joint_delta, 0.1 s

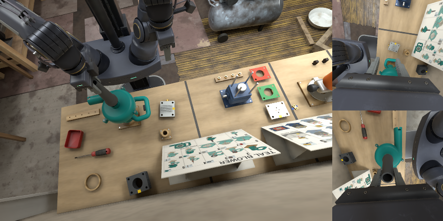R joints -40 23 1 82 -15 89 -47, 371 -4 379, 0 0 -100, -100 0 0, 32. L joints 22 -8 31 96 -16 95 -79, 306 268 402, 0 0 -100, 100 5 0, 46. Torso joints 526. Base. Camera 714 242 888, -36 -3 -93, 19 98 -10

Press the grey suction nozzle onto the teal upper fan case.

R504500499518499481501490 B500500500
